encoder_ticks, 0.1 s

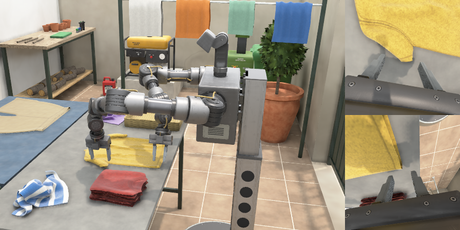R joints 94 -7 -108 119 -50 -19 -60, 316 119 51, 0 42 -91, -100 0 0, 40. L joints 101 20 -121 82 -55 18 65, 598 171 57, 0 -17 -99, -100 -1 0, 75. Torso joints 687. Base. Camera -21 1690 923, 16 -92 -37, -98 -18 1
3112,1968,819,3400,1474,1828,1360,40,3198,2281,672,2982,1417,2257,2785,75,687,0,0,2048

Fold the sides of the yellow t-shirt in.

3107,1971,815,3397,1476,1826,1353,40,3192,2280,672,2982,1419,2253,2785,75,687,0,0,2048
